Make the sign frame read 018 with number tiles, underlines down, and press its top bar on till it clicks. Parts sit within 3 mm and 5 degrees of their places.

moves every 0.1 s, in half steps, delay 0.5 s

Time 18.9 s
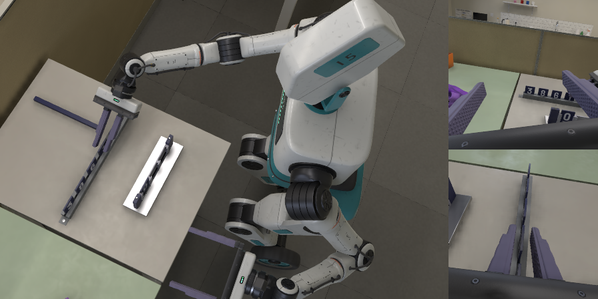C569 R446882391466560427409500542013e540849462 L506835305406508534530473591128e629864314

R500482500
R501460498
R507436497
R517422492
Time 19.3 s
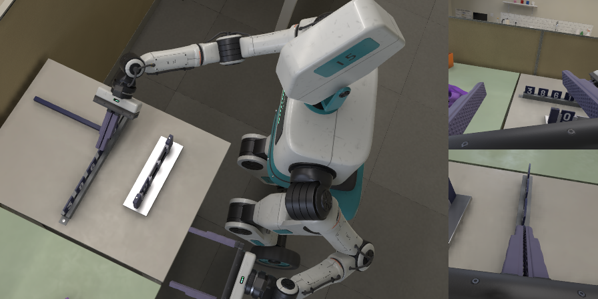C569 R446882391466560427409500542002e540849462 L506835305406508534530473591128e629864314

R542428481e505504513
R569444467e518524512
R586464460e527534514
R593478457e529536510
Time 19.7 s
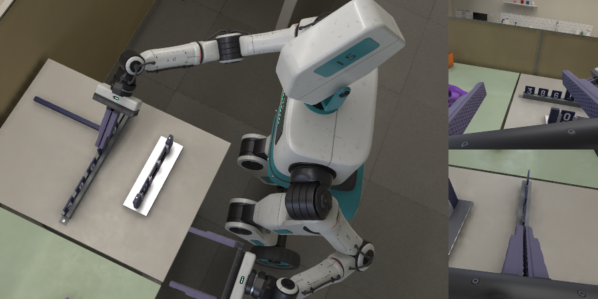C569 R446876391466560428409499542002e540848463 L506835305406508534530473591128e629864314

R596482457e529534508
R594486455e525530503
R580496461e524526497
R564512471
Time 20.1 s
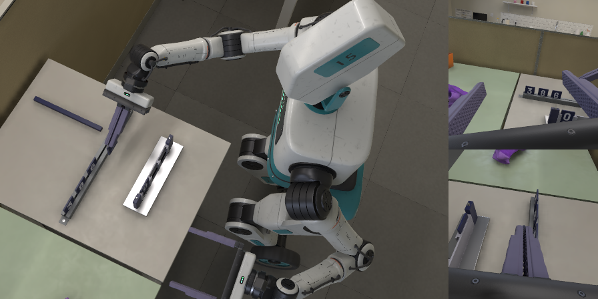C569 R457862386465560428410499543002e541849466 L506835305406508534530473591128e629864314

R540528481
R518538491
R507532497
R501520498
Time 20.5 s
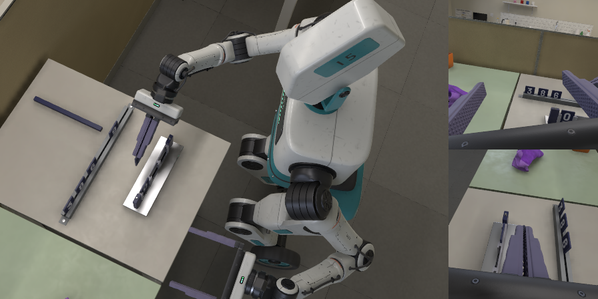C569 R477858377465560428410499543002e548857468 L506835305406508534530473591128e629864314

R500510500
hold
hold
hold
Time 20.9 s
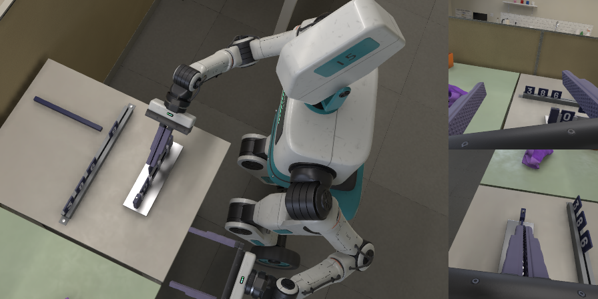C569 R485864373466560428409500542002e553862468 L506835305406508534530473591128e629864314

R500502500
R500504500
R500508500
R500510500
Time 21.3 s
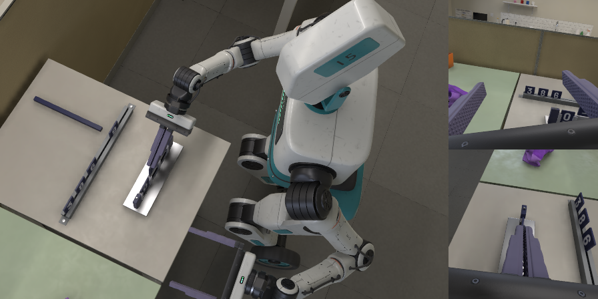C569 R485866373466560427409500542002e554863469 L506835305406508534530473591128e629864314

R500510500
R500510500
R500510500
R500512500
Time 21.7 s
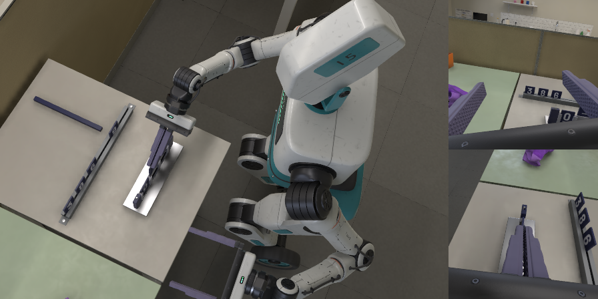C569 R485867373466560427409500542002e554863469 L506835305406508534530473591128e629864314

R500512500499500497500
R500510500
R500510500500500500500
R500510500
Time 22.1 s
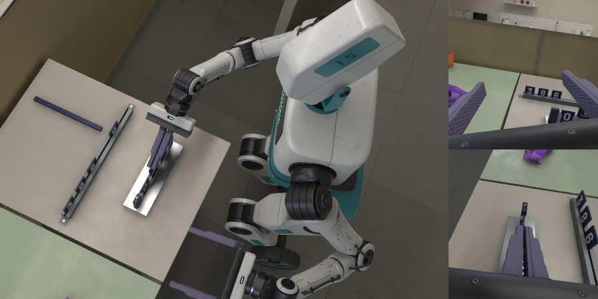C569 R485869373466560427409500542002e555864469 L506835305406508534530473591128e629864314

R500510500
R500510500
R500512500
R500512500
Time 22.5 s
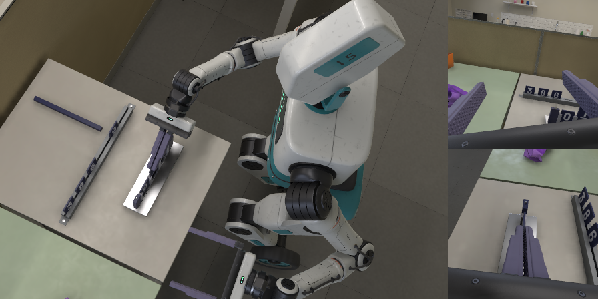C569 R485871373467560427409501542002e556864469 L506835305406508534530473591128e629864314

R500510500
R500510500
R500512500
R500512500
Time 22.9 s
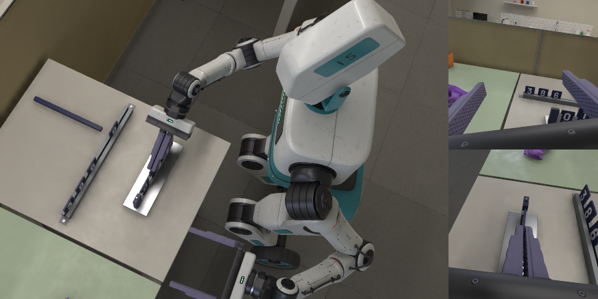C569 R485874373467560427409500542002e557865469 L506835305406508534530473591128e629864314

R500510500
R500510500
R500508500
R500504500
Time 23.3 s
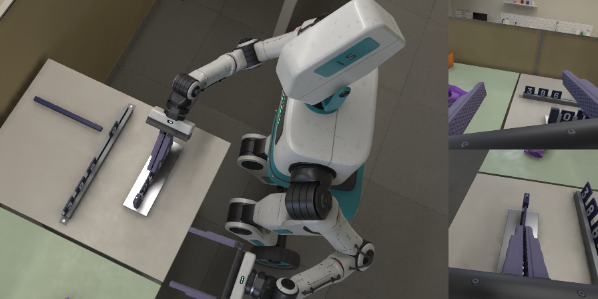C569 R485876373467560427409500542002e558866469 L506835305406508534530473591128e629864314

hold
hold
R500500500500500500523
hold
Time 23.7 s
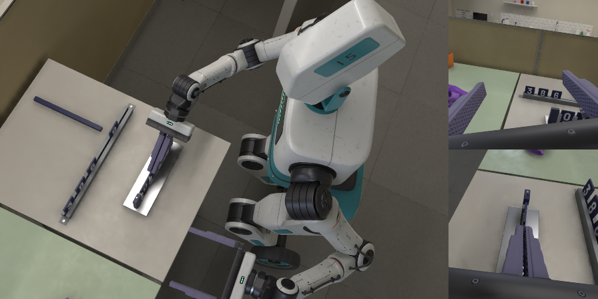C569 R485879373467560427409500542002e559866469 L506835305406508534530473591128e629864314

hold
hold
hold
hold
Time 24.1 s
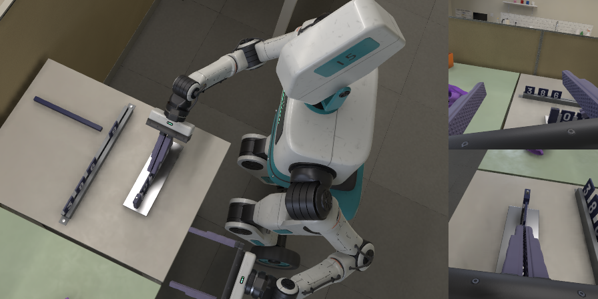C569 R485879373467560427409500542002e559867469 L506835305406508534530473591128e629864314

R500490500
R500474500
R485456497e475486487
R461446490e458472476
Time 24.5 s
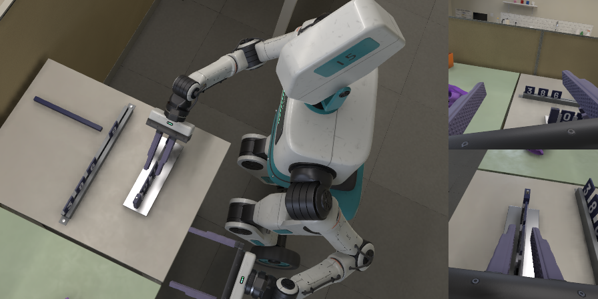C569 R485879373467560427409500542025e559867469 L506835305406508534530473591128e629864314

R431456484497500501500e449462468
R410478479496500502500e450458460
R401494478496500502500e453456455
R403498479e455454452
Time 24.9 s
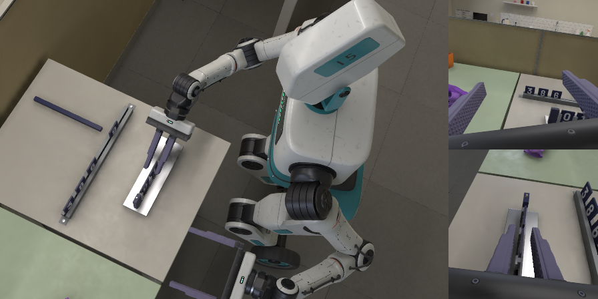C569 R485875373467560427409500542025e558866469 L506835305406508534530473591128e629864314

R419500483498502503500e463458458
R443502487498502503500
R466500493
hold
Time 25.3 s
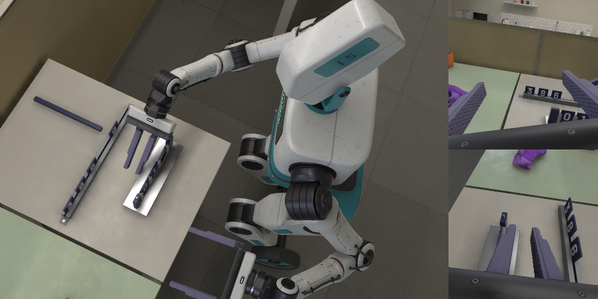C569 R469868369467558426409501541025e548858462 L506835305406508533530473591128e629864314

R494500501
R499502502
hold
R499502504 B500500501
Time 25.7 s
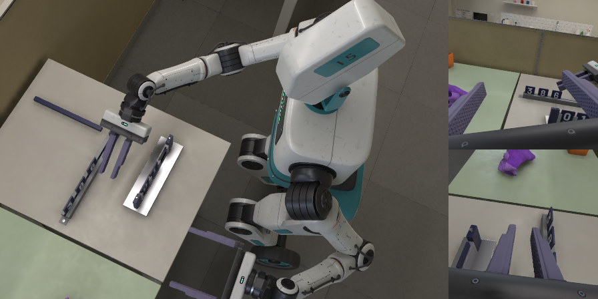C569 R454867366466557425409501541025e540849453 L506835305406508533530473591128e629864314

R498500506 L501500498 B500500503
R499500509500502500500 L503500495500498500500 B500500507
R498500511 L508500491 B500500511
R498500513500502500500 L510500490500498500500 B500500514
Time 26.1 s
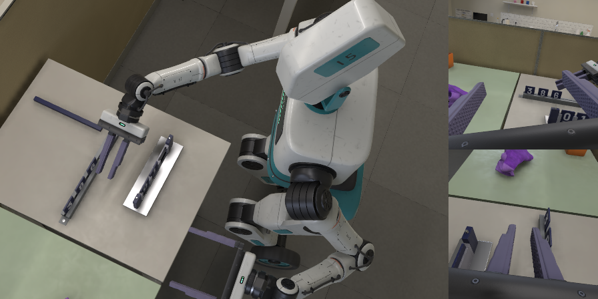C569 R453867366466557425409500542025e539848452 L506835305406508534530473591128e629864314

R498500518500504500500 L510500490500496500500 B500500517
R497500525500506500500 L508500491 B500500519
R496500531500506500500 L507500493500498500500 B500500521
R492500536500506500500 L506502495 B500500521
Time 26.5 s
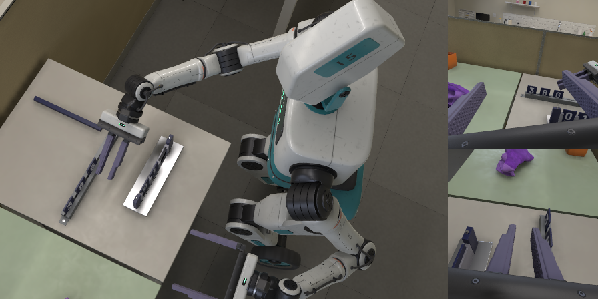C569 R453868365466557425409500541025e538848453 L508835303405508531528473592128e630864315

R493500539500506500500 B500500521
R493500542500508500500 L501500498 B500500521
R492500540500508500500 B500500520
R493500539500506500500 L497500501 B500500518
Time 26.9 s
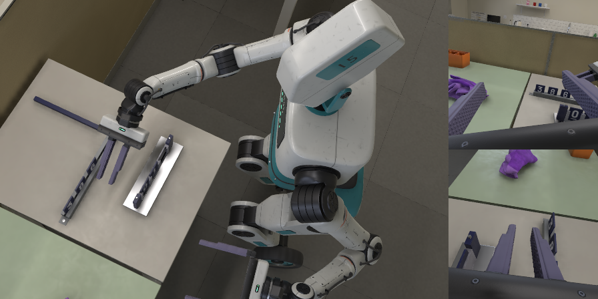C569 R453867362467557424408500540025e536850452 L515835296403508524521473594128e635864318

R493500539498506499500 L495500504 B500500515
R493500534498508499500 L494498505 B500500512
R494500530500506500500e508510513 L493500507500502500500 B500500509
R495500525500504500500 L490500508500504500500 B500500506
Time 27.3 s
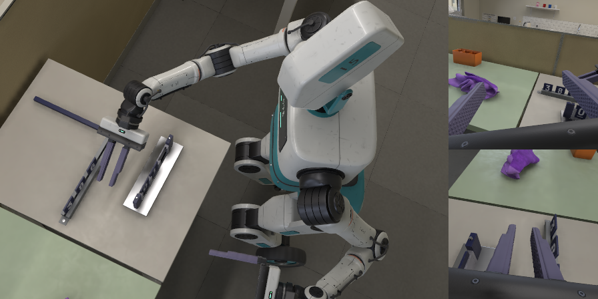C569 R454867360468557424408500539025e534851453 L522835290402508518515473595128e640864320

R496502519500504500500 L489500509
R497502515 L490500508500502500500
R499500512500502500500 L493500507500502500500
R499498509 L495500504500502500500
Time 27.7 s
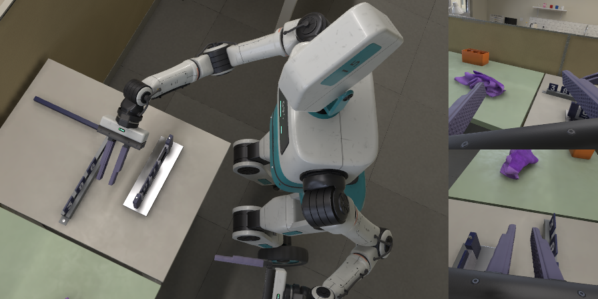C569 R453867362468556424408500539025e532853455 L526835287401508514511473596128e643864322

hold
R500500500
hold
hold
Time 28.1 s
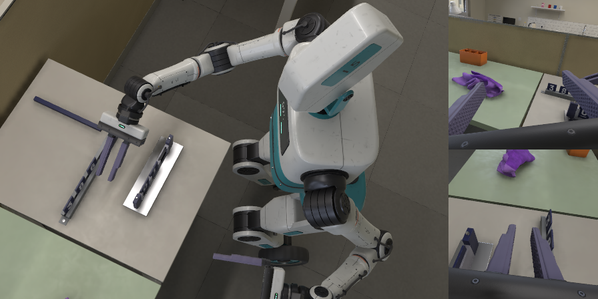C569 R453868365466556425409500541025e533855457 L524835288401508515513473595128e643864320

hold
R482500498
R461500493
R436500487497500501500
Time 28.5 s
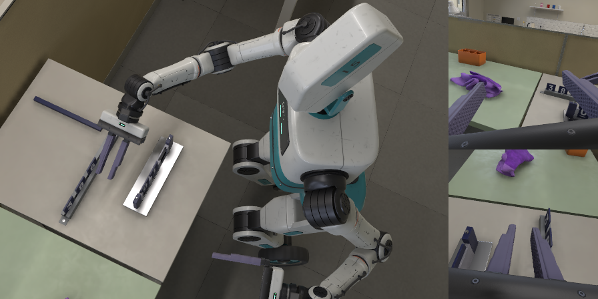C569 R453868365466556425409500541025e533855458 L524835288402508516513473595128e642864320

R419502483496502502500
R427516486
R446532490
R469536496
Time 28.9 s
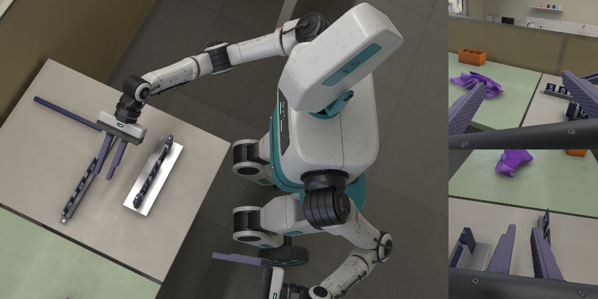C569 R450867365466556425409500541025e532854457 L524835288402508516513473595128e642864320

R488532499
R497520501
R500508500
R500500500499500502500
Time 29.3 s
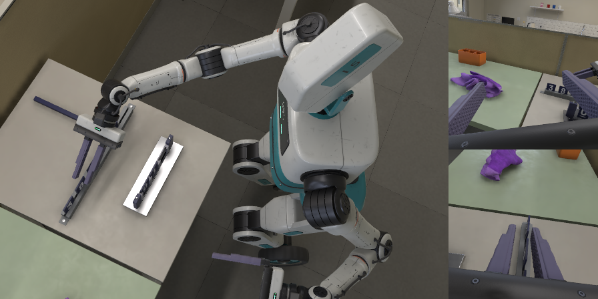C569 R435870362466555424409501541025e525844447 L524835288402508516513473595128e643864320

hold
hold
R500512500
R500526500
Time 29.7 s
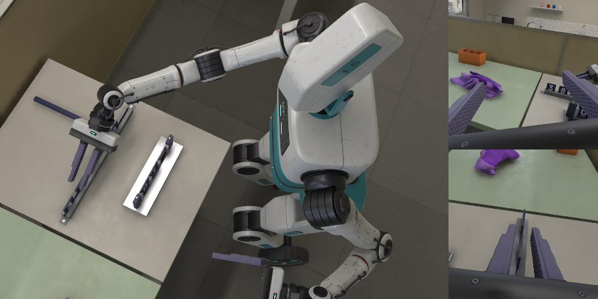C569 R432875361465555424409500542025e525842443 L524835288402508516513473595128e643864320

R500530500
R498526499
R500516500
R500506500
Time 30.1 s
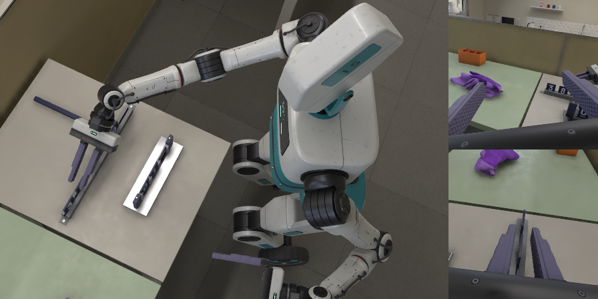C569 R432876361465554423409500542025e525842443 L524835288402508516513473595128e642864320

hold
R500500500501500498474
hold
hold
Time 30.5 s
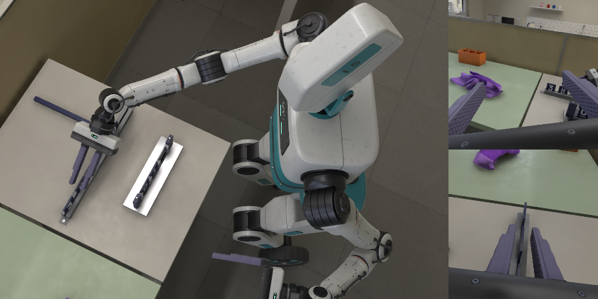C569 R432882361465554423409500542025e525843442 L524835288402508516513473595128e642864320

hold
hold
hold
hold
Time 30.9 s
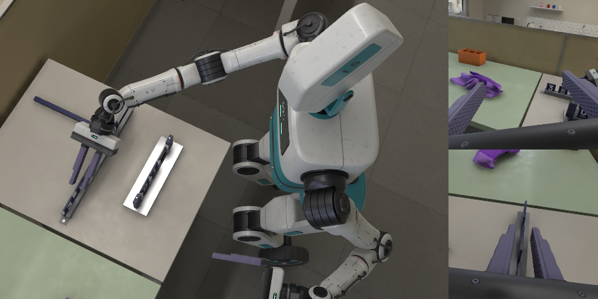C569 R432882361465554424409500542025e525843442 L524835288402508516513473595128e642864320

hold
R500484500
R500464500
R506438502
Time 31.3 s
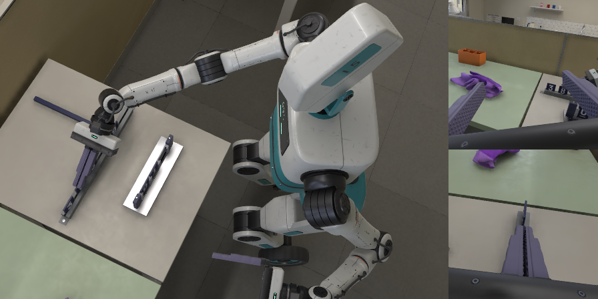C569 R432882361465555424409500542002e525842442 L524835288402508516513473595128e642864320

R515422506e501504527
R541430518e513526545
R569450530e527548563
R587470536
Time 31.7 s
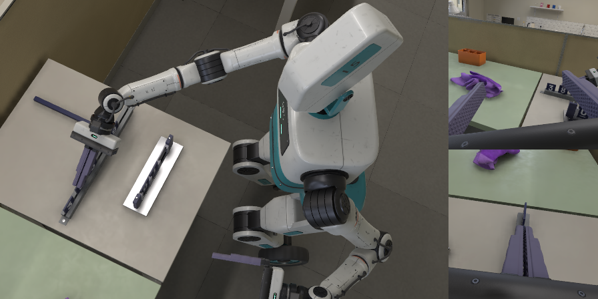C569 R432880361465555424409500542002e525842442 L524835288402508516513473595128e642864320

R593484537
R595490539
R596490537
R596490537500498500500
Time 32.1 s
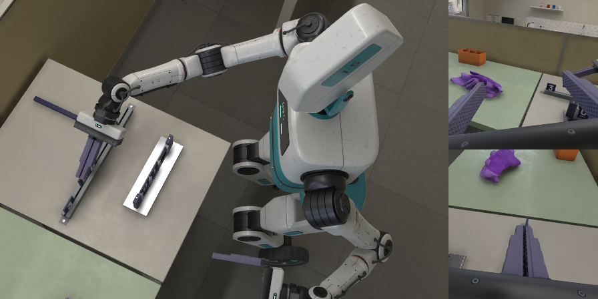C569 R439865364464555424409500542002e525844449 L524835288402508516513473595128e642864320

R595490539e551530552
R595490539e552526548
R592492539e549520548
R579504533
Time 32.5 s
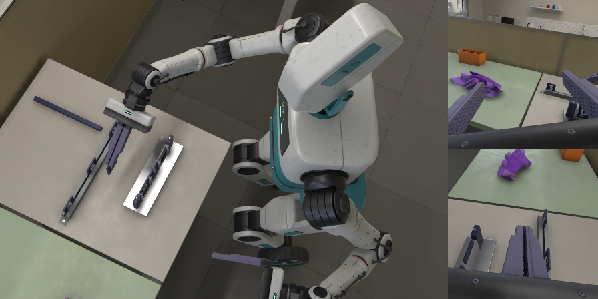C569 R459861373464554424410500543002e535856464 L524835288402508516513473595128e642864320

R561516525
R536530515
R517538507
R506532502
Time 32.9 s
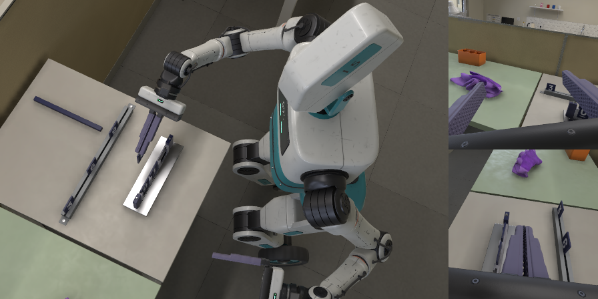C569 R479858381464554424410499543002e546862476 L524835288402508516513473595128e642864320

R502518501
R500508500
R500504500
hold
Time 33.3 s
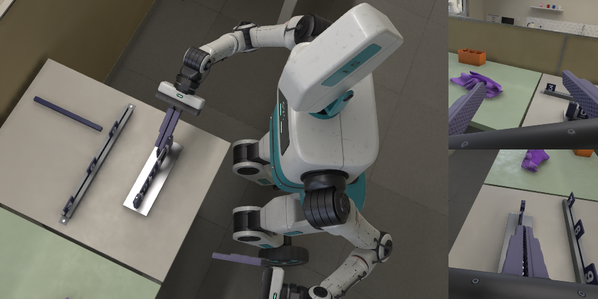C569 R490862386465554424409500542002e556866484 L524835288402508516513473595128e642864320

hold
hold
R500504500
R500506500
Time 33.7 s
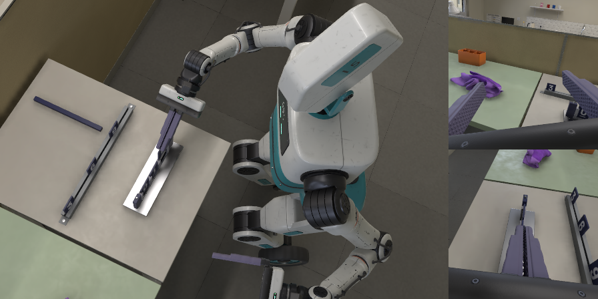C569 R491866386465554424409500542002e559867485 L524835288402508516513473595128e642864320

R500510500
R500510500
R500510500
R500510500501500498500
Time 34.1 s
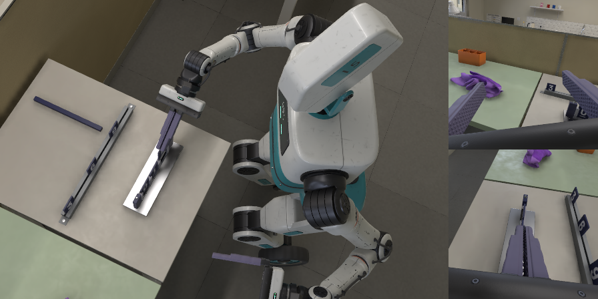C569 R491866386465554424409500542002e559867485 L524835288402508516513473595128e642864320

R500514500
R500520500
R500524500
R501516498
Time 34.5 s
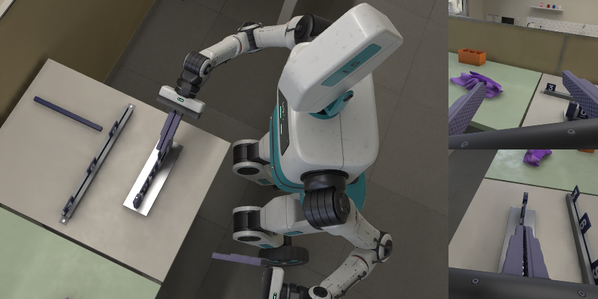C569 R491868386465554424409500542002e560868485 L524835288402508516513473595128e642864320

R501508498
R500510500
R500510500
R500512500
